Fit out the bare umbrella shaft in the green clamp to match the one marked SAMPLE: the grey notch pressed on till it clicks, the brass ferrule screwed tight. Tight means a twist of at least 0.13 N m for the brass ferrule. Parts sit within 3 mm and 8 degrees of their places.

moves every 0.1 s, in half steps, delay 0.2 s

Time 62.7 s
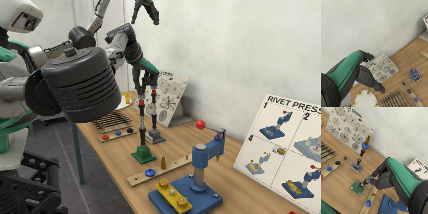C519 R481546435488598513573500568000t515536624i518553626m506543571r490541563l479539557e468517328 L482485502500600500410500456096t515512623i521394624m504394625r487393622l472396602e409503497

R496510499t501506498i500493497m500500497r500500497l500500498
R494512497t501505498i500494498m500500497l500501498
R496516497i500495499m500501499r500501499l500501499
R496520497t500504499l500500501
R496524497t500503500i500496499m500500502r500501501
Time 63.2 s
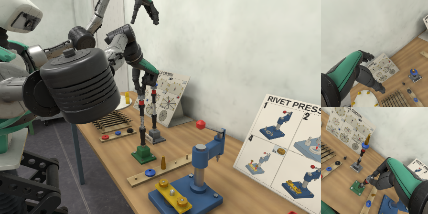C519 R481546435489598513573499568000t515535624i517553626m507543567r490540560l479540553e468518328 L481485501500600500410500456096t515512623i521394624m504394625r487393622l472396602e409503496

R496528497m500500503r500500502l500499502
R502500500500500502500t500502500i501494498
R500500500l501500502
R500500500m500500501r500500501
Ri501495499
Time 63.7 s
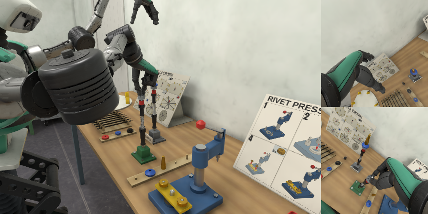C519 R481546434489598514573499568000t515535624i516554626m506544569r490541561l478540555e467518327 L481485501500600500410500456096t515512623i521394624m504394625r487393622l472396602e409503497

hold
hold
R498498500498500502500
R496494499
R496490499
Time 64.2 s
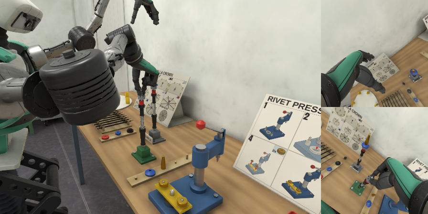C519 R481547434488598514573499568000t515536624i516555626m506544570r490541562l479540556e467518327 L481485501500600500410500456096t515512623i521394624m504394625r487393622l472396602e409503496

R498490500
R498490500
hold
hold
hold
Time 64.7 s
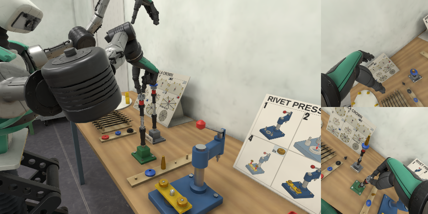C519 R481545434488598513573500568000t515536624i516555627m506544570r490541562l479540556e468517328 L481485501500600500410500456096t515512623i521394624m504394625r487393622l472396602e409503496

Rt501501499i500497499
Rt501491502i499511502m500500501
Rt500476503i498531502m500500502r500499501l500500501
Rt500460500i499544498m500500503r500500502l500500502
Rt500465497m500500503r500499503
Rt500478496r500500502l500500502
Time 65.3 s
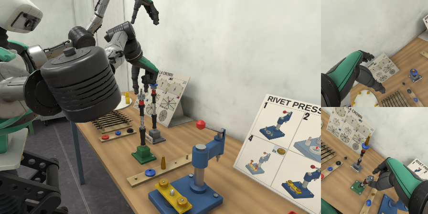C519 R481545434488598513573500568026t515519627i515576629m506544571r490541563l479540557e468517328 L481485501500600500410500456096t515512623i521394624m504394625r487393622l472396602e409503496

Rt500489497i501512496r500500502
Rl500499501
hold
Ri500505498
R500498498t500508501i500498500
